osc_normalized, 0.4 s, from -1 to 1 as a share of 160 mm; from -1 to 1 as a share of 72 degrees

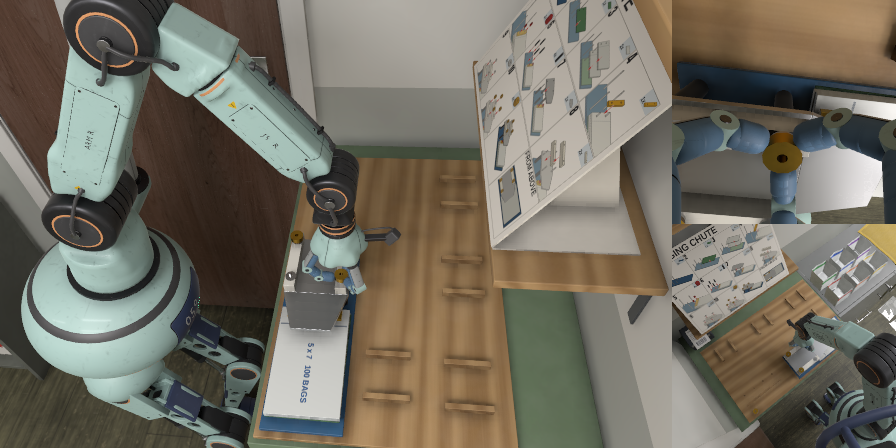R 380 0 97, 0 0 -100, -39 -92 0, 22, tips 0 -19 132, 16 6 131, -17 10 133. Base. Camera 482 -574 932, -12 64 -76, 99 11 -6

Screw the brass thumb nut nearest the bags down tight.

[0.000, 0.000, 0.000, 0.000, 0.000, 0.000, 0.62, 0.000, -0.006, 0.001, 0.009, 0.011, 0.001, -0.003, 0.008, 0.001, 0.000, 0.000, 0.000]
